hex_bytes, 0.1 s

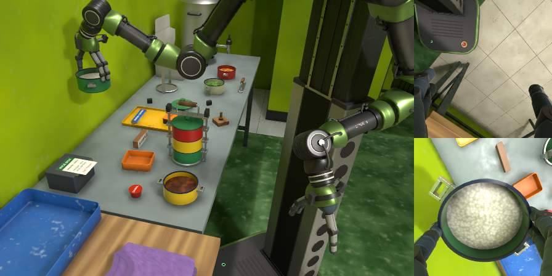R -408 440 1151, 0 100 0, 85 0 -53, 112, tips 0 -64 146, 12 66 147, -12 66 147. L 308 654 622, 0 100 0, 44 0 -90, 126, tips 0 75 145, 12 -74 147, -12 -74 147. Base. Camera 1566, 2 52 85, 100 -3 0

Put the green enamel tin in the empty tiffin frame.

7F280E7FA8008008003B18008008008008008008008008007FC8108068008008000008008008008008008008008008007D97B07ED
